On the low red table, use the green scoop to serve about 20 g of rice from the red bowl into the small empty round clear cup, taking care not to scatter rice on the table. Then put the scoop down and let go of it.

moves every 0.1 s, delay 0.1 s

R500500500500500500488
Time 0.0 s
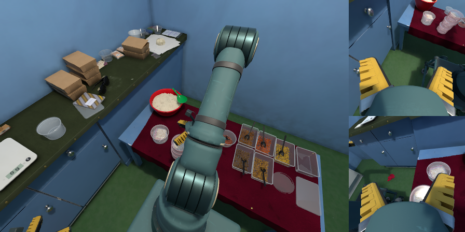C551 R501660352414550505517519597087e538551348 L390669263523559577596498472087e381579167

R500501505501499499500
R499504512503498497476
R499508524505496494500
R498512536508494491487
R498515546510493488500
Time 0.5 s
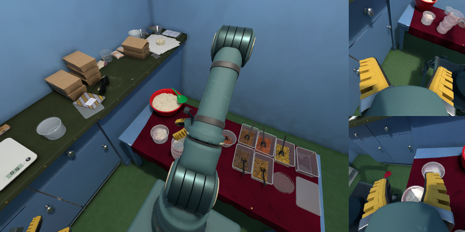C551 R501663360417555504514513598060e536552349 L390669263523559577596498472087e381579167

R497519553512491486486
R497521555512490486500
R498522556511490485492
R498523557511490485500
R497523555510489485497
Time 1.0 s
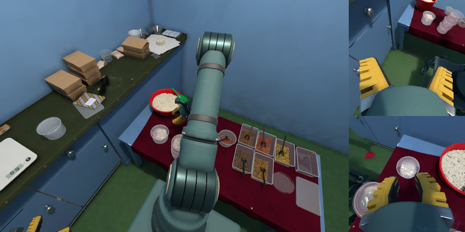C551 R500674390433574504495491599035e527558356 L390669263523559577596498472087e381579167

R498525555509488485500
R498527555509488485500
R498526551508489487500
R498523545507490488500
R499519536505492490500
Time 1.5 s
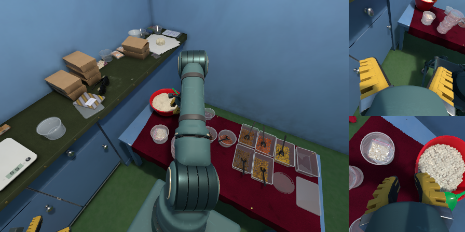C551 R498687419453588504470480593034e514575365 L390669263523559577596498472087e381579167

R499513524503494493500
R500507513502497496500
hold
hold
R501502500500499500500
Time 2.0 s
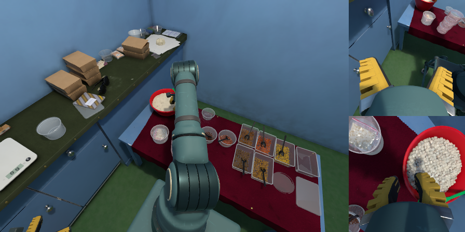C551 R498692428461592504461479590034e508586368 L390669263523559577596498472087e381579167

R502507503501497499500
R504512505502495497496
R504518506502495496500
R503522507503495496500
R501522504502497498497
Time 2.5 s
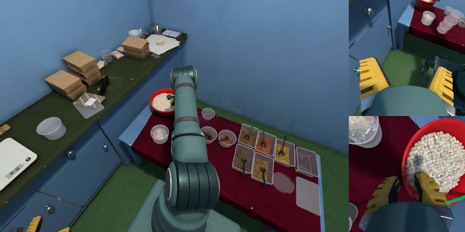C551 R500698430465593504454479586031e507592369 L390669263523559577596498472087e381579167

R499520501
R498516500
R499511500
R499505500
hold
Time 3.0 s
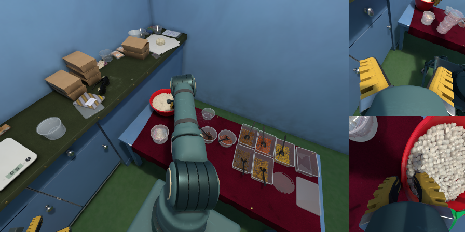C551 R499707431466594504452479585030e507602369 L390669263523559577596498472087e381579167

R500500500
R500500500500500500470
hold
hold
hold
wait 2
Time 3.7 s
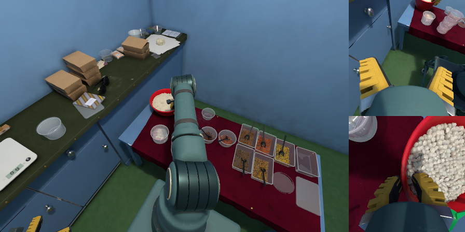C551 R499707431466594504452479585015e507602369 L390669263523559577596498472087e381579167

R499499501500500500500
hold
hold
hold
hold
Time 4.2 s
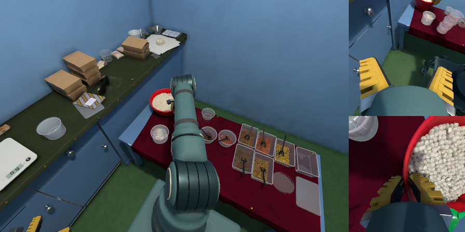C551 R499707431466594504451479585008e507602369 L390669263523559577596498472087e381579167

hold
hold
R497500500500503500500
R495500498500506500500
R492500494500510500500
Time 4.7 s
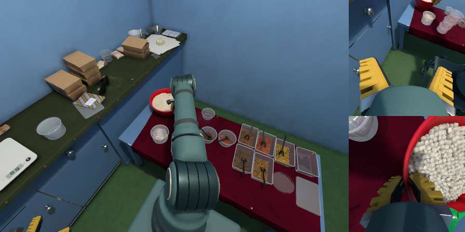C551 R499707430466594505452478585008e507602369 L390669263523559577596498472087e381579167

R489500491499514500500
R486500489499517500500
R485500489499519500500
R485500490499519500500
R484500491499519501500
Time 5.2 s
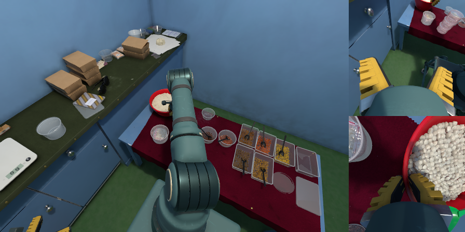C551 R493707426469594514476478594008e503594369 L390669263523559577596498472087e381579167

R484500493499519501500
R483500494499520501500
R484500495499519501500
R484500497499519501500
R484500498499519500500
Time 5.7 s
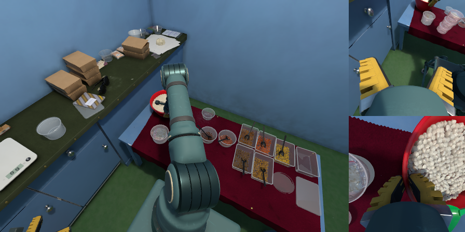C551 R484707423475594524510478597008e497589368 L390669263523559577596498472087e381579167

R484500499499519500500
R485500501500519501500
R485500503500519501500
R486500504499519501500
R485501504499520501500
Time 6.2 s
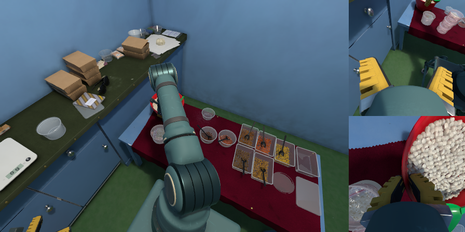C551 R475707423485594531543478588008e486588366 L390669263523559577596498472087e381579167

R487501506500519500500
R488501507500519500500
R488500509500519501500
R489500509500519501500
R491500510500520501500
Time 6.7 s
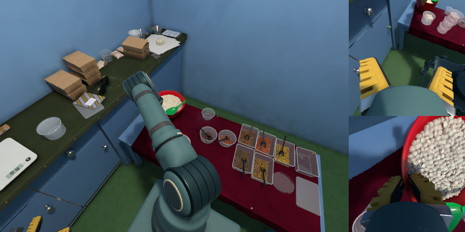C551 R468707427496594534570478568009e465595358 L390669263523559577596498472087e381579167

R492500511500520501500
R493500512500520501500
R494500512500519501500
R495500512501518501500
R496501510501517501500
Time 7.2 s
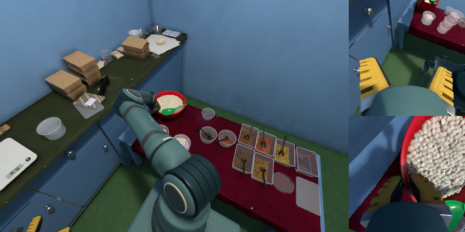C551 R464707433508594533589478540010e453609351 L390669263523559577596498472087e381579167

R498501507501513501500
R499501505500508501524
R500500502500504501500
hold
hold
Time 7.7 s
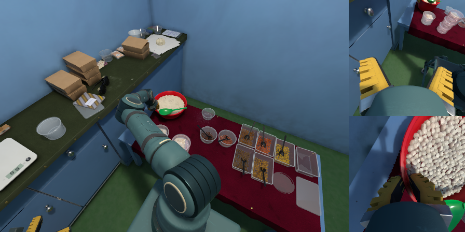C551 R463707437514594531595478523014e454616350 L390669263523559577596498472087e381579167

hold
hold
hold
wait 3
R500499500
R499493500
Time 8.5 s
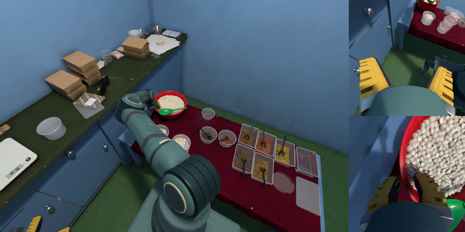C551 R463707437514594531595479522032e454616350 L390669263523559577596498472087e381579167

R499486498
R498476497
R498471496
R499474497
R499481498
